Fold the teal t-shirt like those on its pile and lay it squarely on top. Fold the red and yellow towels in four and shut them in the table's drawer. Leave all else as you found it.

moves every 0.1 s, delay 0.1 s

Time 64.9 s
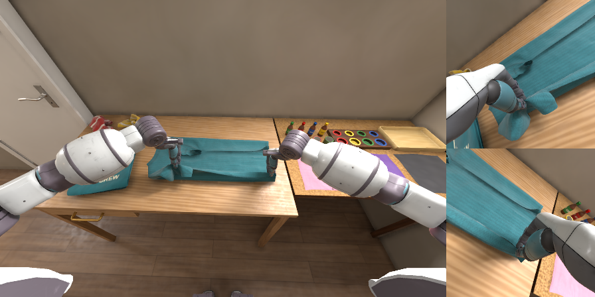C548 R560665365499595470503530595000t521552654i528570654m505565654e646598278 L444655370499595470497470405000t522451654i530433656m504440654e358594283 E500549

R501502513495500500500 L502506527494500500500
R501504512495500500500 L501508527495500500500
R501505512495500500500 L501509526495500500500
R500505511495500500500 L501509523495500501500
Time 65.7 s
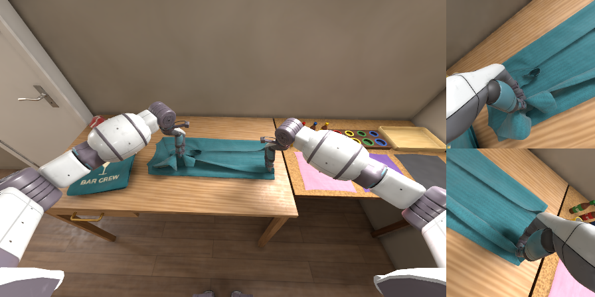C548 R561667374499590457503543590000t521552654i528570654m505565654e638601289 L444660388498590456497456410000t522451654i530433656m504440654e373597299 E500549

R500505507498500500500 L500510513498500501500
R500506506498500500500 L500511512
R500506505498500500500 L500511511499500500500
R501506505498500500500 L501510510499500500500
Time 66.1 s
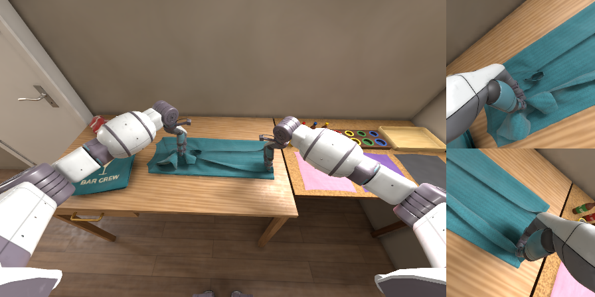C548 R561670377499588453502547588000t521552654i528570654m505565654e635602291 L444665395498588453497452412000t522451654i530433656m504440654e378598304 E500549

R500505504 L501509509498500500500
R500505504499500500500 L500508508
R500505503499500500500 L500508506499500500500
R500503502499500500500 L500506503
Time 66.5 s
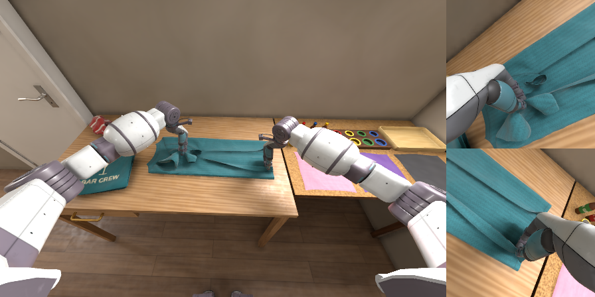C548 R561672378498587451502549587000t521552654i528570654m505565654e633602293 L445668398498587450497450413000t522451654i530433656m504440654e382599306 E500549

hold
hold
hold
hold
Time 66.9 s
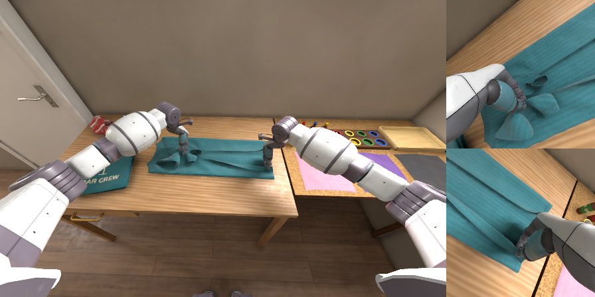C548 R561672379498587450502550587000t521552654i528570654m505565654e632603293 L445670399499587450497450413000t522451654i530433656m504440654e383599307 E500549

hold
hold
R500502501 L500503502
R500504502 L500506503
R500505502 L500508504
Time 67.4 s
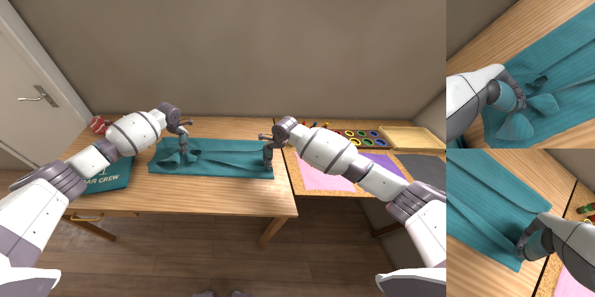C548 R561672379498587451502550587000t521552654i528570654m505565654e632603293 L445670399499587450497450413000t522451654i530433656m504440654e383600307 E500549

R500504503 L500507504e503498503
L500504503
hold
hold
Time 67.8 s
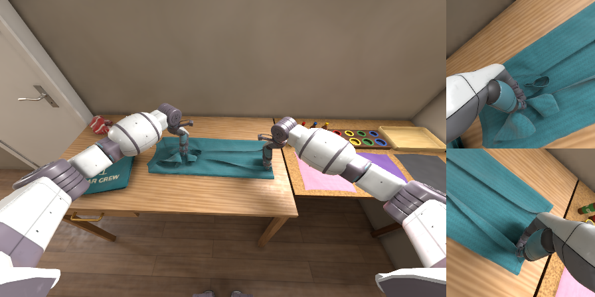C548 R561674380498587450502550587000t521552654i528570654m505565654e631603294 L445673401498587450497450413000t522451654i530433656m504440654e385599308 E500549

hold
hold
R501500500
Rt504528488i501483493m501491496 Lt503469487i499522491m502507496
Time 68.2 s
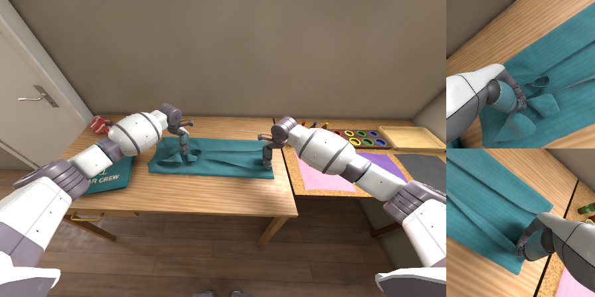C548 R561674380498587451502549587000t521552654i528570654m505565654e631603294 L445673401498587450497450413000t522451654i530433656m504440654e385600308 E500549

R500500501502500500500t502511494i501494497m501502498 L500500501501500500500t501486493i500508495m501495498
R500499502503500500500t500489499i501508500m501513500 L500499502t500508498i501489500m500482501
R500499503504500500500t500480500i500514500m501517500 L500498502502500500500t500517499i503485500m501480501
R500500503505500500500t500477501i500515501m500518501 L500498502502500500500t500521500i501482499m501484500
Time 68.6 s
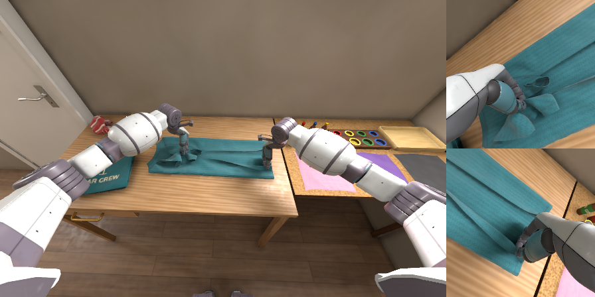C548 R561674381498588452502548588000t522551652i530571654m506568654e632603293 L445673401499587451497451413000t522450653i529431655m505434653e385600308 E500549

R500500503506500500500t500486500i500509500m500510500 L500499503502500500500t500514501i500490499m501490500
R500500503506500500500t500496500i500502500m500504500 L501499503502500500500t500505500i500497499
R500499503506500500500 L501498503503500500500
R500499503506500500500m500499500 L500498503503500500500t500499500
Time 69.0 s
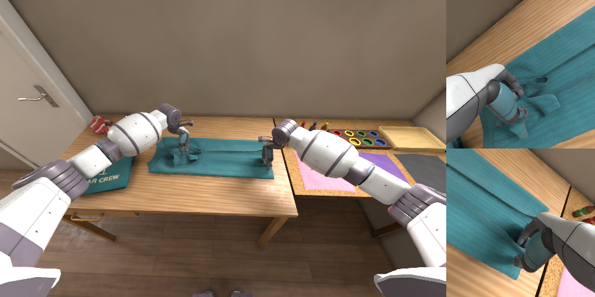C548 R561674383498591459502541591034t522531653i530585654m506585654e633603292 L445672403498588453497453412033t521469653i530415654m506417654e384600308 E500549

R500499503506500500500 L499499502502500500500
R500500503505500500500 L500499502502500500500
R500500502504500500500 L500499502502500500500
R500500501503500500500
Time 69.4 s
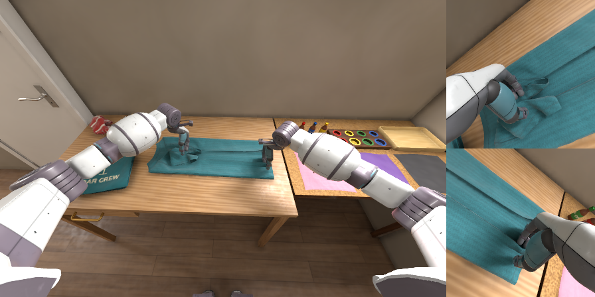C548 R561674384499594467502533594032t522531653i530584654m506584654e635604289 L445672404498590456497456410032t521469653i530416654m506416654e383600307 E500549

hold
hold
R500500503502500500500 L500499501502500500500
R500500506503500500500 L501497502503500500500
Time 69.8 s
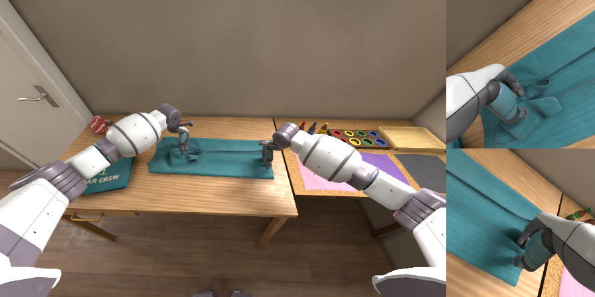C548 R561674384499595469502531595032t522531653i530584654m506584654e635604289 L445672404498590457497457410032t521469653i530416654m506416654e383600307 E500549

R500500507504500500500 L501495502503500499500
R501500508505500499500 L500494502504500499500
R501500509506500499500 L499494503505500500500
R500499509507500500500 L500493503505500500500
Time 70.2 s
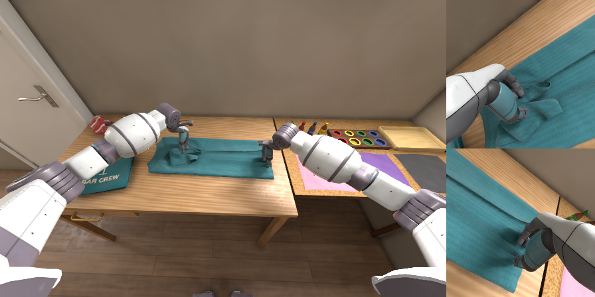C548 R561674387499596473502527596032t522531653i530584654m506584654e635604288 L445670405499592461497461408032t521469653i530416654m506416654e382599306 E500549

R500499509508500500500e503499497 L501491502505500500500
R500499509508500500500 L500490502505500500500
R500499509508500500500 L500489502506500500500
R500499509508500500500 L499488502506500499500
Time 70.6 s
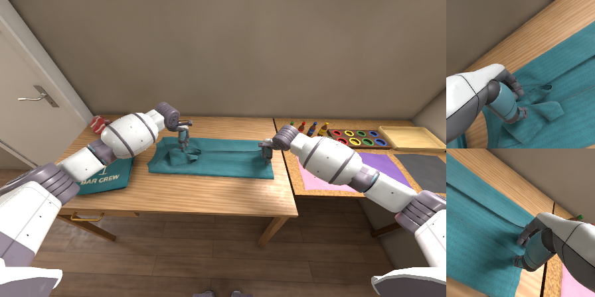C548 R561674392499599484502516599032t522531653i530584654m506584654e636604287 L445667407499595469497469405032t521469653i530416654m506416654e379599304 E500549

R501496509506500500500 L499488501507500499500
R501491508504500500500 L499486500509500500500
R501484508503500500500 L498486500509500500500
R501478507503500500500 L498485500509500499500
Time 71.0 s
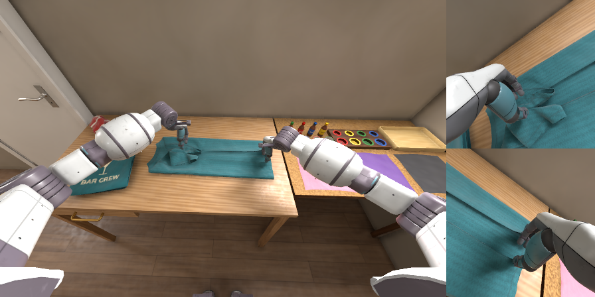C548 R561672395499600492502508600032t522531653i530584654m506584654e636605286 L445662407499597477497477403032t521469653i530416654m506416654e375598301 E500549

R501473507503500500500 L497485500508500499500
R501472507503500500500 L497485500508500500500
R501472506503500499500 L498486500507500500500
R502473504 L497487499506500500500
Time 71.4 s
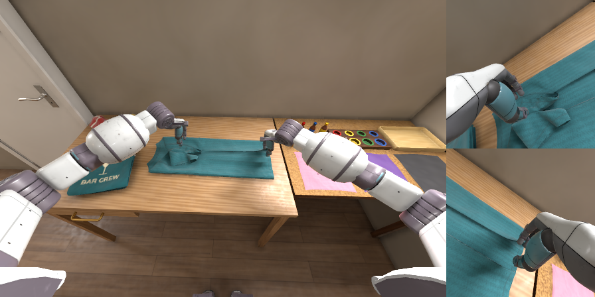C548 R562662399499600497502503600032t522531653i530584654m506584654e638602287 L444655408499600491497491400032t521469653i530416654m506416654e371598297 E500549

R501476503502500500500e505489504 L497488499505500500500e491495494
R501479503 L498490500505500499500e492495495
R500488502 L499494500
R500496501
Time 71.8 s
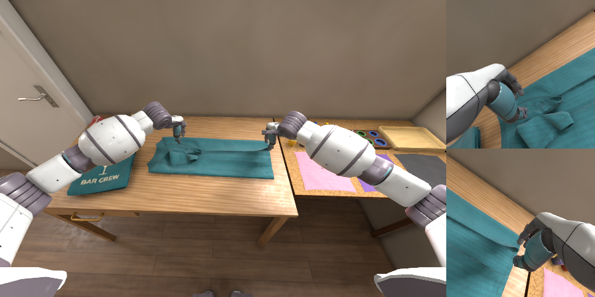C548 R562653400500600500502500600032t522531653i530584654m506584654e640598288 L443651408500600498497498400032t521469653i530416654m506416654e367596294 E500549

hold
hold
R500498498500497500500t500498500i500502500m500502500 L509497503500503500500t500502500i500498500m500498500
R501496495500494500500t500495500i500506500m500506500 L519495506500507500500t500506500i500494500m500494500
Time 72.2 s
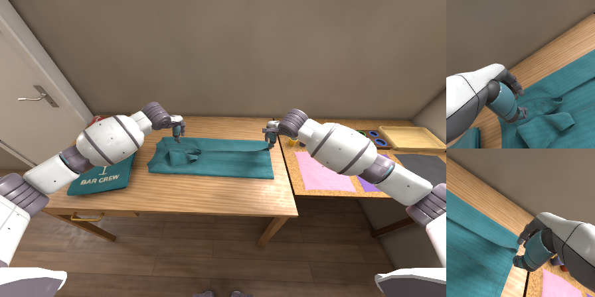C548 R562650400500600500502500600032t522531653i530584654m506584654e640598289 L443650408500600500497500400032t521469653i530416654m506416654e367596293 E500549

R502495493500492500500t500494500 L527493508500509500500
R502496493500491500500 L530492509500510501500
R501495492500489500500t500498500 L534492509500512500500
R502494491500488501500 L536491510500513500500
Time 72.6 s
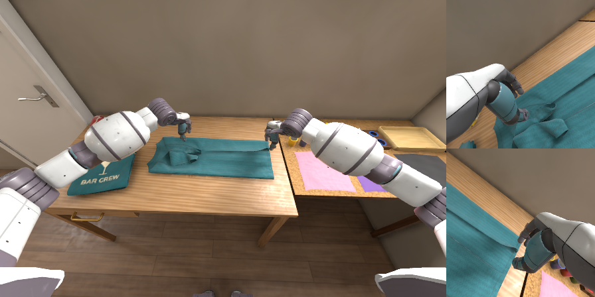C548 R563649398500600500492500600043t522526653i530590654m506590654e643595287 L452648411500600500486500401043t521474653i530410654m506410654e372596299 E500549

R502493491500487501500 L538491509500513500500
R501494490500487501500 L542490510500514500500e522495523
R502494489500486500500 L545491510500515500500e524494524
R502495489500485500500 L547491510500516500500
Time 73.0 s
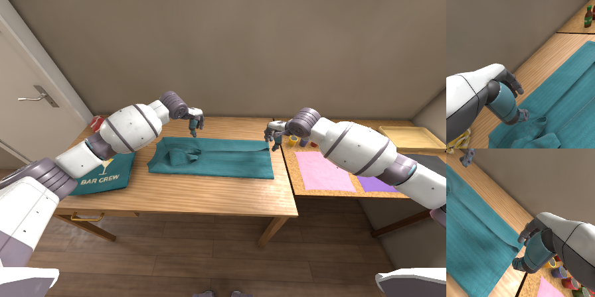C548 R563646394500600501474499597044t522526653i530590654m506590654e647591284 L468644415499600500467499406044t521474653i530410654m506410654e380595308 E500549

R502495489499484501500 L549493510500517499500
R502495488499484501500 L550494510500517499500
R502495488500484501500 L551495509501518499500
R502496488500484501500 L552497508501518500500
